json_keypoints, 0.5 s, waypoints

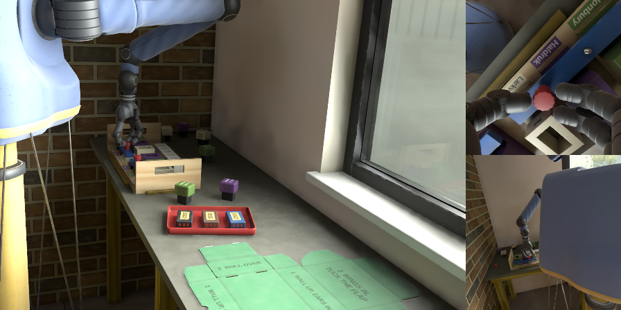R 524 -139 933, 0 1 -100, 99 -12 0, 26, tips 0 -25 158, 15 23 161, -15 23 160. Base. Camera -1278 -1197 1518, 91 31 -28, 33 -94 6
{"arm": {"points": [524.2, -140.0, 1052.9, 501.1, -136.1, 932.9, 546.8, -141.7, 932.8], "thumb": [0.0, -25.3, 158.3], "index": [15.2, 23.2, 160.7], "middle": [-15.2, 23.2, 160.0]}, "base": [0.0, 0.0, 0.000]}

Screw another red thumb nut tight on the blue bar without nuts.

{"arm": {"points": [522.6, -139.3, 1050.6, 505.9, -130.3, 930.6, 540.0, -146.8, 930.6], "thumb": [0.0, -21.8, 158.1], "index": [15.2, 18.9, 159.8], "middle": [-15.2, 15.3, 160.1]}, "base": [0.1, 0.1, 0.000]}
